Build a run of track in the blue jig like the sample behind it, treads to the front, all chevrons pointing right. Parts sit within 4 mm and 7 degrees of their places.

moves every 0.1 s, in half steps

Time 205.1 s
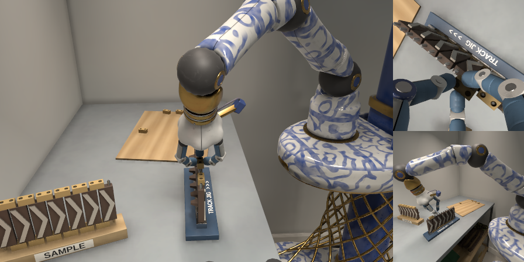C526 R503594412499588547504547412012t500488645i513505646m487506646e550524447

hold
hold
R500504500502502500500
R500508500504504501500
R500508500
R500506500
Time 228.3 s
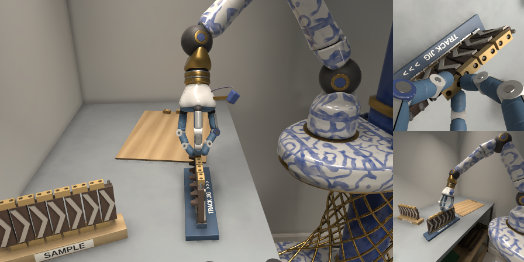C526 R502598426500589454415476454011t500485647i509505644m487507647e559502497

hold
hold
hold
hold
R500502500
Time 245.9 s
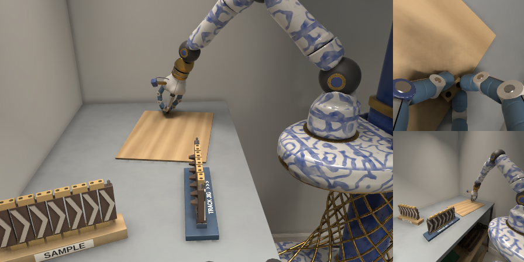C526 R471624560461590520499478598011t500485646i509505644m488509646e549516518

R502470490500496498500
R511460462502482492500
R518452430503466488500
R526456407502454484500
R528462398502448484500e541466485
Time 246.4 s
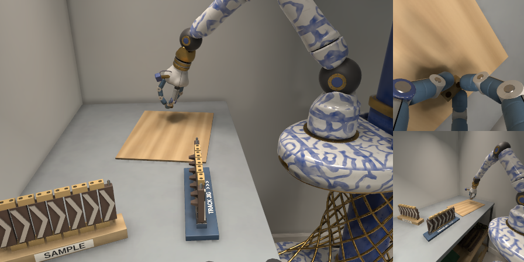C526 R475614544465593512472478593011t500485646i509505644m488509646e556508513

R527468391500446484500m503494498
R530470390499444485500
R530474388497442487500
R530474388496442489500
R530472390494444490500
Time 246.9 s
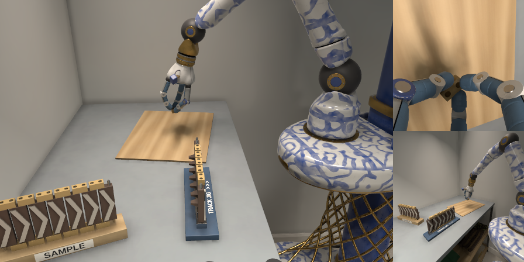C526 R483606514474596495428483567011t500485646i509505644m487508647e565501508

R530472388494444492500
R530472388493442494500
R530472388491442496500
R528472389490442498500
R528472389490442500500
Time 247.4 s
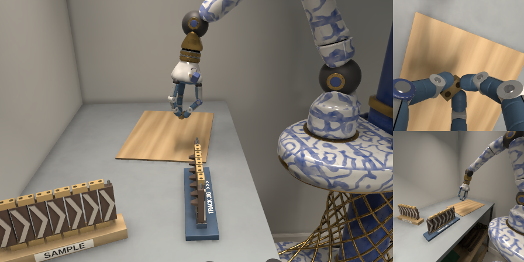C526 R491599485484596479403489523011t500485646i509505644m487508647e570498503

R530474388487442501500
R530474388485444503500e502500500
R530474388484444507500e500502502
R528476389484444508500e494502501
R527482393483448510500e485506501
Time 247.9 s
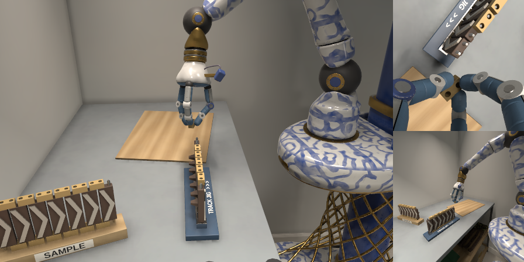C526 R499592455494592462405483474011t500485646i509505644m487508647e571497502

R525492403484452508500
R517506434488468507500
R508516465493484504500
R503514486
R501506496498498500500
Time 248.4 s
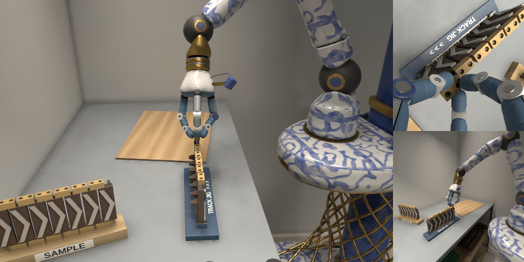C526 R502594442498589455413477457011t500485646i509505644m487508647e566499502

hold
hold
R500504500500498500500
R498508500502496500500
R498508500
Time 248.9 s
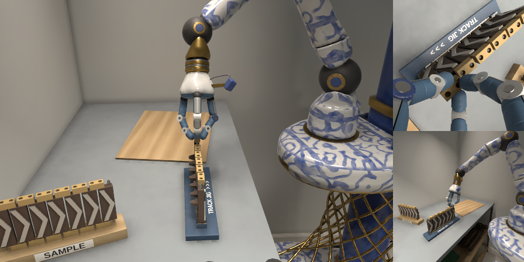C526 R502596442499590456414477455011t500485646i509505644m487508647e565500503

R500506500
R502506500
R500508500
R500508500
R500508500
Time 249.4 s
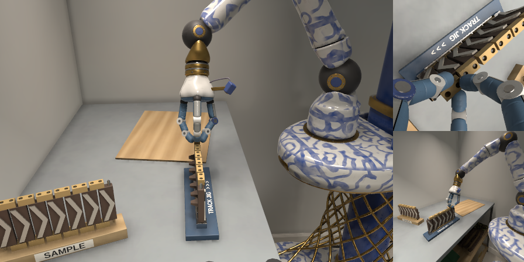C526 R502598442499590456414477455011t500485646i509505644m487508647e564501503

hold
hold
hold
R500502500
R500504500
R500506500
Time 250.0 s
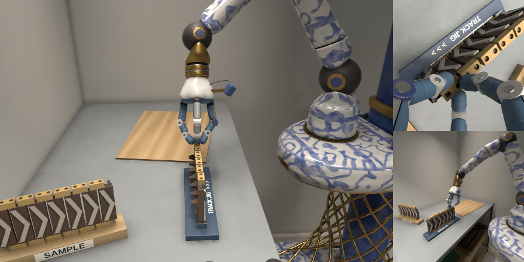C526 R502599442499590456414477455011t500485646i509505644m487508647e563501503

R500504500t500503499m503495498
R500502500500498500500t500501500m501498499
Rt500499500m499500500
Rt500499500i501501500m499501500
Rt500498499i502501500m498501500
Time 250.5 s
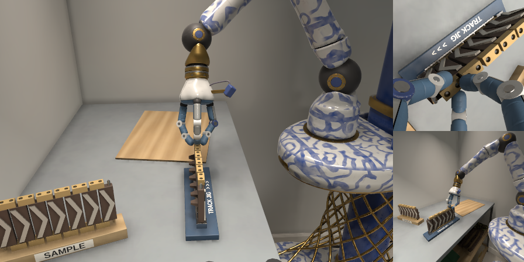C526 R502599442500590456414477454013t500483647i509505644m486509647e563501503

Rt500498500i503502501m498501500
Rt500497500i504502501m497502500
Rm497502500
Rt500498500i504502501
Ri504503501
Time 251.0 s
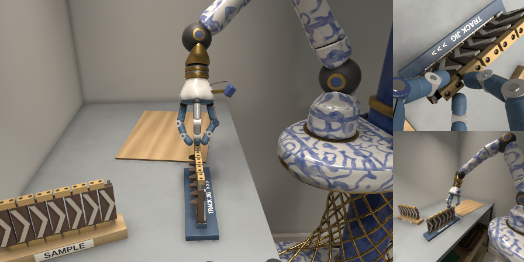C526 R502599442500590456414477454022t500480646i514508645m483511647e563501503

Rt500499500i504502501m499500500
Ri503502501
Ri502501501
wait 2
R500488500
R501470502
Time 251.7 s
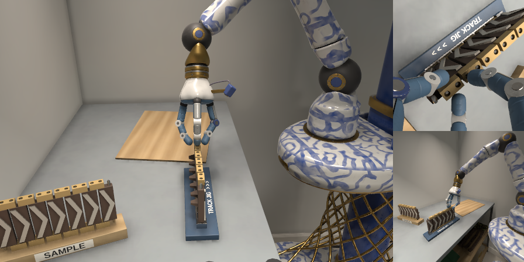C526 R502598442500590456414477454026t500479646i518510647m482511647e563501503

R509446506
R522426511t500497500i503502500m498501500
R541422526t500491500i508504500m493504500
R559430536t500488500i510506500m490506500
R567440538
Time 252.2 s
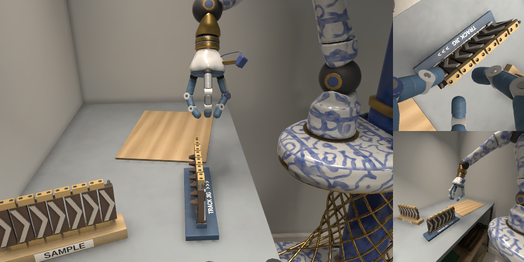C526 R510581447499590456414476454040t500471646i524514647m476514647e582493497

R564448535500500498500t500496500
R547462527i502501500m498501500
R529476517
R514488509
hold
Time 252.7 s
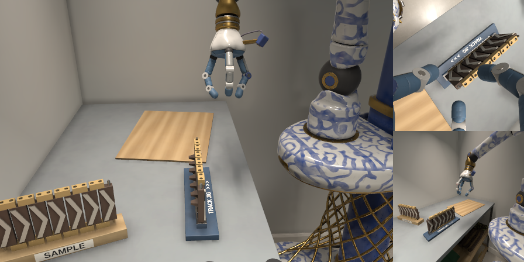C526 R521572453499590456414477454050t500467646i528516647m472517647e598490484

hold
hold
hold
hold
hold
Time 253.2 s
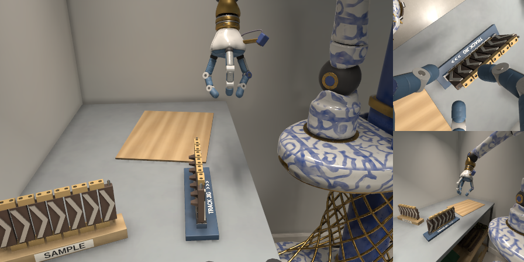C526 R521572453500590456414477454050t500467646i528516647m472517647e598490484

hold
hold
hold
hold
hold
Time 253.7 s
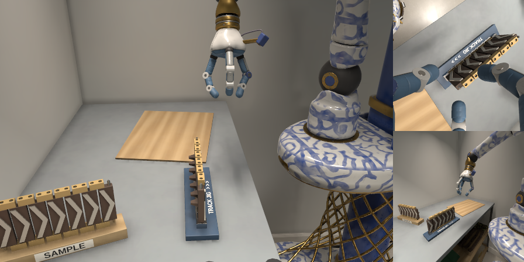C526 R521572453500590456414477454050t500467646i528516647m472517647e598490484

done
